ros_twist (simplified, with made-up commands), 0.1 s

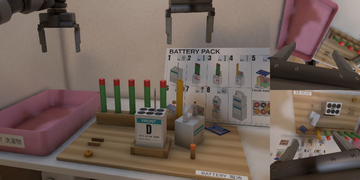R 517 -368 1124, 0 0 -100, -10 100 0, 102. L 637 58 1096, 4 2 -100, 0 -100 -2, 110. Camera -197 -267 1178, 96 8 -27, 7 -100 -4

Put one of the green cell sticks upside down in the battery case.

right_twist: {linear: {x: 0.044, y: 0.041, z: -0.051}, angular: {x: 0.00, y: 0.01, z: 1.20}}
right_gripper: {position: 0.062}
left_twist: {linear: {x: -0.011, y: -0.090, z: 0.010}, angular: {x: 0.30, y: -0.57, z: 0.00}}
left_gripper: {position: 0.070}
